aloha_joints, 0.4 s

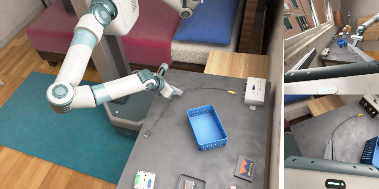R joints 26 83 -47 130 77 -40 -9, 470 -319 33, 37 49 -79, 79 -61 0, 2. L joints 34 19 1 126 -97 84 -18, 563 89 310, 34 -92 -19, -94 -34 -4, 128. Torso joints 609. Camera 720 -1042 944, -35 55 -75, 92 35 -18
[0.602, 0.333, 0.015, 2.202, -1.686, 1.461, -0.311, 1.00, 0.453, 1.447, -0.828, 2.275, 1.337, -0.704, -0.155, 0.02, 0.609]

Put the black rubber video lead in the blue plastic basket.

[0.601, 0.333, 0.015, 2.202, -1.686, 1.461, -0.312, 1.00, 0.534, 1.515, -0.742, 2.373, 1.316, -0.781, 0.106, 0.00, 0.609]
